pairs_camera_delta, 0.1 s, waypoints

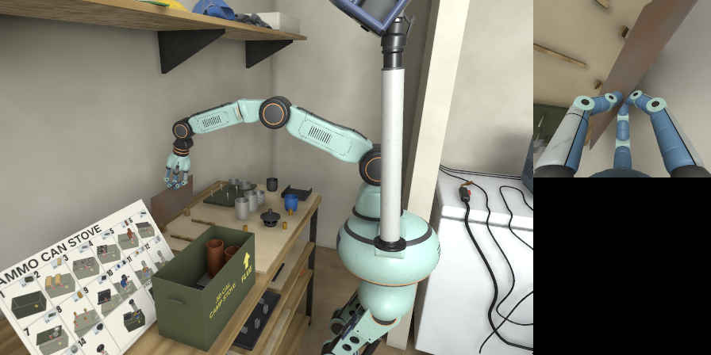R -370 35 1333, -29 85 44, -88 -41 22, 0, tips 0 -7 145, 5 4 146, -5 4 146. Base. Camera 659, 0 -94 -34

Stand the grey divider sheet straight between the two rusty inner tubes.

position x=+38 y=-74 z=-52 rotation rx=+0.3 ry=-0.7 rz=-0.3 grip=+37 thumb thumb_x=+0 thumb_y=+26 thumb_z=-19 index index_x=-30 index_y=-19 index_z=-31 middle middle_x=+30 middle_y=-19 middle_z=-31 | base forward=+0 left=+0 turn_left=+0.0
